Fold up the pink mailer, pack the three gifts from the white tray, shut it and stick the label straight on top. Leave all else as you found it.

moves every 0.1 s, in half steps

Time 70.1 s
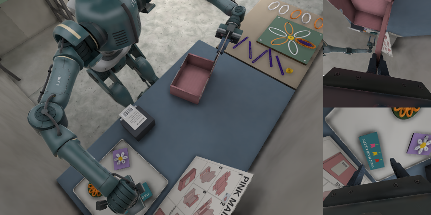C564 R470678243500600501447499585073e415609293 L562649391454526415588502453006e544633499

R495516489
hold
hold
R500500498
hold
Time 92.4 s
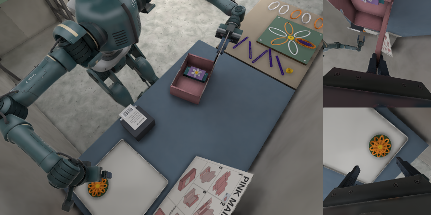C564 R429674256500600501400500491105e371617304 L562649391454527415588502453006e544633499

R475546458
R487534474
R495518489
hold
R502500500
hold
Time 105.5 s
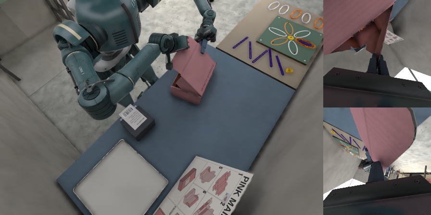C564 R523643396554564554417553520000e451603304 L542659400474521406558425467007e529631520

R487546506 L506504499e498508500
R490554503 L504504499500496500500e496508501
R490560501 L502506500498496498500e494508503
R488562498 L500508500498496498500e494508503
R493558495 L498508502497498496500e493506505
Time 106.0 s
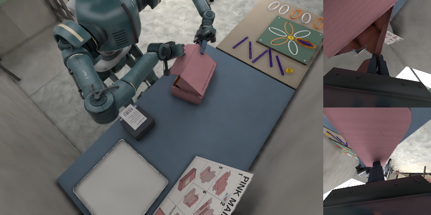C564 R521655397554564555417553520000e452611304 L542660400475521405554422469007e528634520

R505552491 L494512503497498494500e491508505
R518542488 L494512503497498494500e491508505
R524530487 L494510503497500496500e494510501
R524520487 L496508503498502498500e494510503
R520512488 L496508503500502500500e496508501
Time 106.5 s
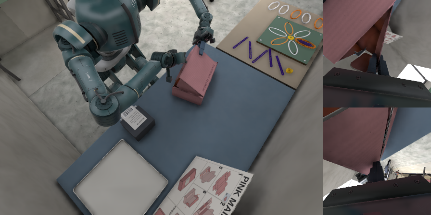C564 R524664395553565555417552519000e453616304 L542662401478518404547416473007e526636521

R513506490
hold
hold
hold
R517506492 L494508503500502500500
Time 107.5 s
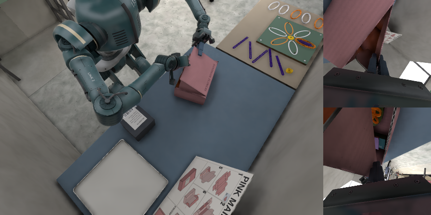C564 R527668394553565554416551519000e454618305 L541664401481516403538410478007e522640522

R494516503 L486522502495504489500e486526500
R489516507 L486522502497504492500e484526500
L490516503
R500502500 L492510501502504502500
hold
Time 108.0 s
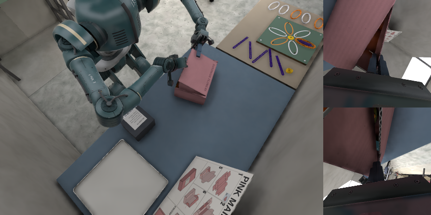C564 R525672395553565555416552519000e454621305 L540667402482513403531407482007e519645523

hold
hold
R485488476e476482485
R467476455
R461468445500498500500
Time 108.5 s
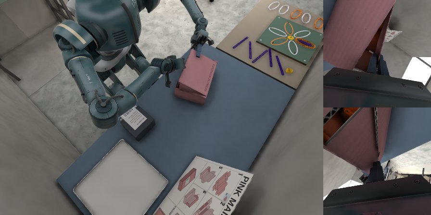C564 R521669391553565555417552519000e449618302 L539667402482513403530407482007e519645522

R464464449
R484452466500498500500
R510444485500498500500
R535454496
R550478500500498500500
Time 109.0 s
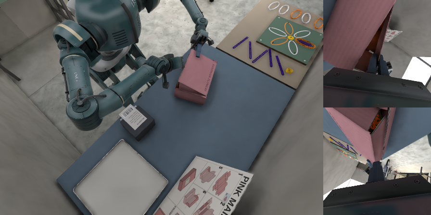C564 R520657384552565556416552517000e441609299 L539667402481513403530407481007e519645522

R558508501500496500500e540504517
R556528501 L498506502503502504508
R534524500
R512510500 L499502504502502502515e496504501
L502496514e487504508
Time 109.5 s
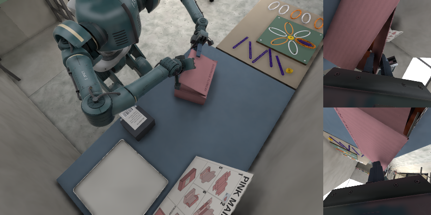C564 R531660384550565557416552515000e449611302 L539668402480514403531407480024e519645523

L507494527500500500506e480500514
L508494535e475496519
L509496541e471498521
L514496550e465504520
R498504500 L523494555e462514515
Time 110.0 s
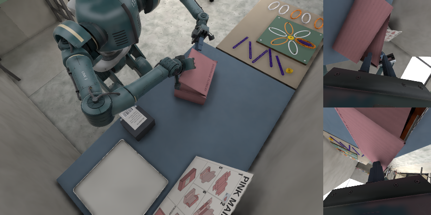C564 R531660384551565557416552516000e449611302 L542667412481514403531407480030e512645528

R496514501 L539484541e478522501
R492526503 L556476519500500500505e502530482
R490534503 L569480495e527540461
R492536503 L575490477e545538449
R494534503 L580492470e555526445
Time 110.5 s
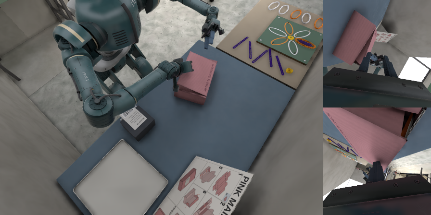C564 R529666385551565557416552516000e449614302 L557662416480514403531407480035e514654521

R496528501 L580490474e557512447
R498522502 L580488486511504495500e561492451
R498518500 L581486500524506489500
R498516500 L579482516537510483500
R500514500 L573480531545512478500
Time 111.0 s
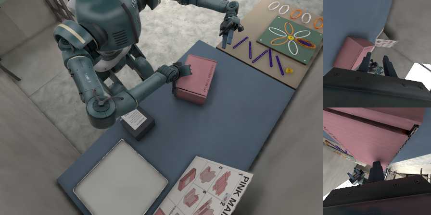C564 R528672385551565557416552516000e449617302 L579659414477531408523410463035e531650508

R500512500 L567478545547512476500
R500510500 L562478552549512476500
R500508500 L560480554549514478500
L556480550545512480500e542442457
L534486531528508485500
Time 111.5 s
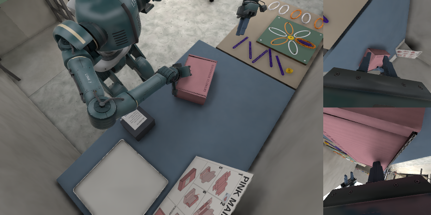C564 R528674385551564557416553516000e449618302 L596654428478572434500433426035e544635497

L513494512
hold
hold
hold
L500500498
L501500496
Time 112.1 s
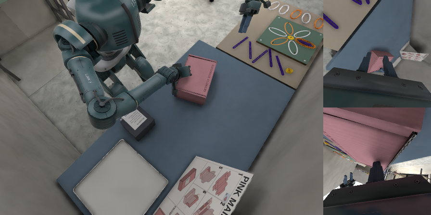C564 R528674385551564557416553516000e449618302 L598653429479576438497436423035e545633496

hold
hold
hold
R500468500
R500434500
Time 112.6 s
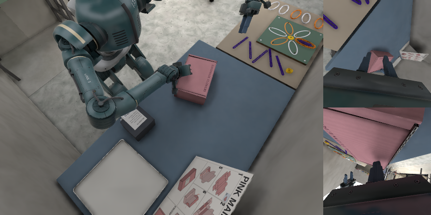C564 R528669385551565557416552516000e449616302 L598653429479576438497436423035e545633496

R500444500
R500480500
L500500498
hold
B499500499
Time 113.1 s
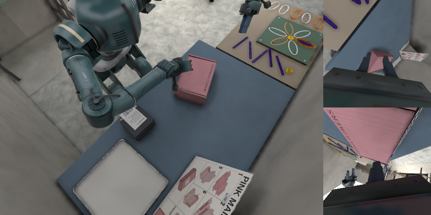C564 R528664385551565557416552516000e448613302 L598653428479576438497436423035e545633496

B492500491
B479501476
B464501458
B452502445
B445503437
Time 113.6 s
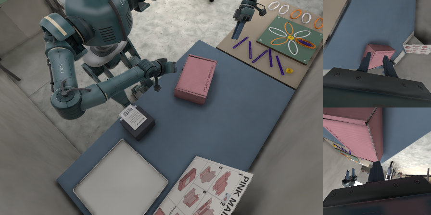C564 R509664382558565549419552527000e423613309 L583653416471576441486436424035e541633491

B443504434
B445503437
B453502446
B464502459
B478501474
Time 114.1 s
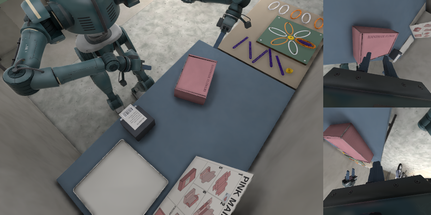C564 R479664385567565537426552543000e378613332 L559653403460576448471436429035e532633484

hold
hold
hold
hold
hold
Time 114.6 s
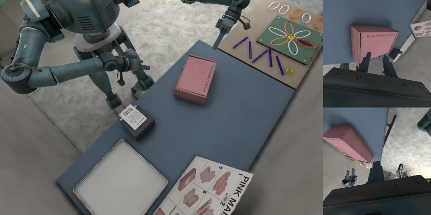C564 R478664385567565536426552543000e375613333 L558653402460576448471436429035e532633483

hold
hold
R475490460496504498540
R449482423490510497540
R435486409483516494540
R433496411477522493533
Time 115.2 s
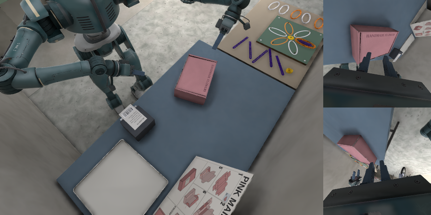C564 R469662371571565527431557544021e360612333 L558653402459576448471436429035e532633483

R431502412477526491500e403498514
R431504412475526491500
R431504412475526491500
R435508413475526491500
R452516421475526491500
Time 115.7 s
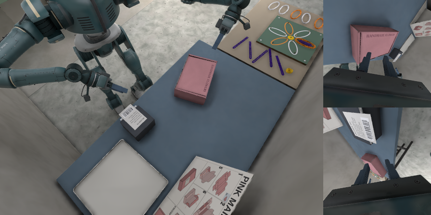C564 R450663348579561493448573544045e334615339 L558653402459575448471436429035e532634483

R472526434475524493500
R495528459480518495500
R509526479486512496500
R511516493492506497500
hold
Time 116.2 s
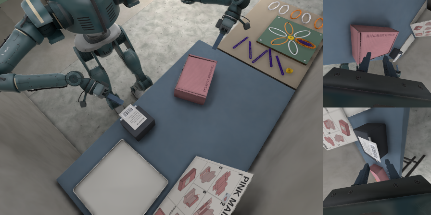C564 R448669338580554473458582539045e332623340 L558653402459576449471436429035e532634483

hold
hold
R510508485
R520516470500502500500e521498491
R522520469
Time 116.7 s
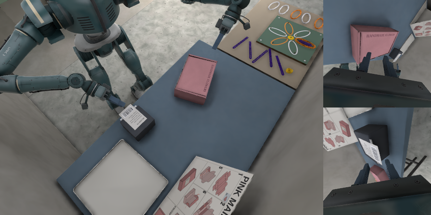C564 R451671334580554472458582539045e334624339 L558653402460576448471436429035e532634483

R517516474
R512510481
R508506487500500500485
R503506494
R500506500500500500474
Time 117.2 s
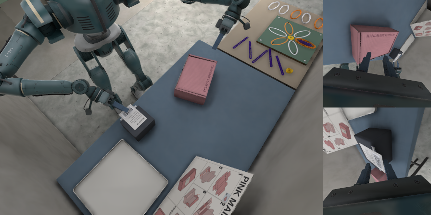C564 R454674330579554472458582539033e338624338 L558653402459576449471436429035e532633483

R498504502
R496502503500502500477
R496496503
R495490505
R491500509
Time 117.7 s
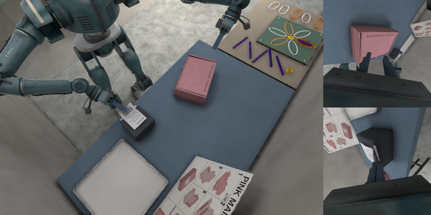C564 R453672330580553471459583539000e337625338 L558653402459576448471436429035e532633483

R493494505
R498494502
hold
hold
hold
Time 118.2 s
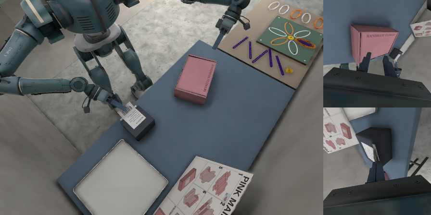C564 R452672331579554471458582540000e336624338 L558653402459576449471436429035e532633483

R502482498
R504462497
R509434493 L500504500505502495500
R517414494e511448495 L500506500511504489500e499498496
R541418507 L498506498514504488500
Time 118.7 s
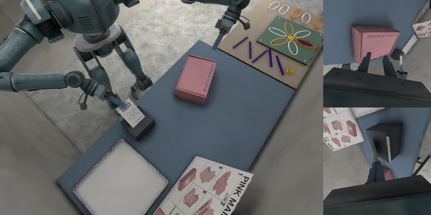C564 R454658330579554471459582540000e337616337 L558654402462579452468440427035e532633482

R563438524500498500500 L500506498513504490500
R581466541500494500500 L500508498511504489500
R588488550500492500500 L500508500512504487500
R590500554500490500500e598496488 L500506498512504487500
R590502554500486500500e597492496 L500506498513504490500
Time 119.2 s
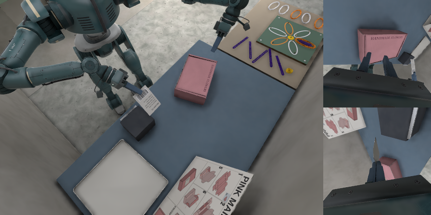C564 R476650341581554476456582537000e360612333 L558655402470588463459453422035e532631479

R590500552500486498500 L498508498513504490500
R590500552500486500500 L500508498514504488500
R590498554500486500500 L500506498512504487500
R590498554500486498500e592496522 L498506500511504489500
R590500554500486498500e589492528 L498506500511504489500
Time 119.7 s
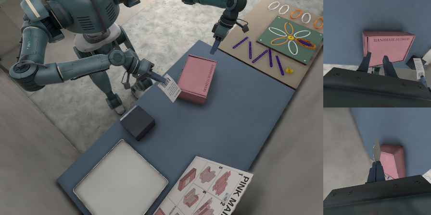C564 R501650355583554487452582531000e385611336 L558657401478594475452467419035e533630475

R590500552500486500500 L500506498514504488500
R588500554500486500500 L500506498514504488500
R588500554500488500500 L500508500512504487500
R588502556500486500500 L500508500511504489500
R583506559500486498500 L500506500513504490500
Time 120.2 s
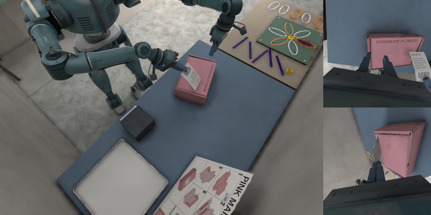C564 R525650370584554498448581525000e408611347 L558659401488598487446483418035e533629472

R565516557500488498500 L500506498514504488500
R543520554500488500500e547506540 L498504498512504487500
R525520542e531504528 L498504500511504489500
R514514530e520510519 L500502500511504489500
R506510515 L500502500507502493500
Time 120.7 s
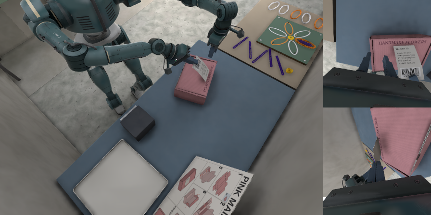C564 R537654383584554505446582521000e420613357 L558660401499600499442498419035e532628468

hold
hold
hold
hold
hold
L500502500
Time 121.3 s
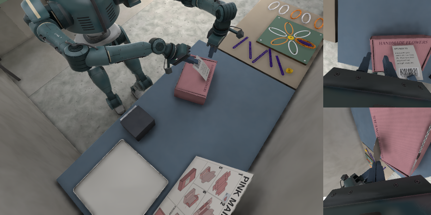C564 R537655384584554505446582521000e420614357 L558660401500600499441500419035e532628468

hold
hold
hold
R492528499 L487510474502502500500
R484556500 L474520448
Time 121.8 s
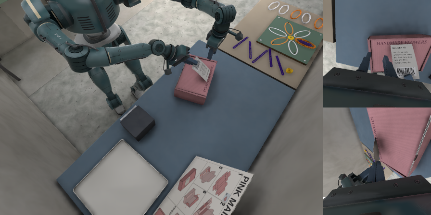C564 R536659384584554505446582521000e420615357 L556662397500600500441500419035e532628466

R482564502 L471528430
R481554506 L473532430
R485542508 L472536434
R490532503 L477538443
R496520501 L485536460
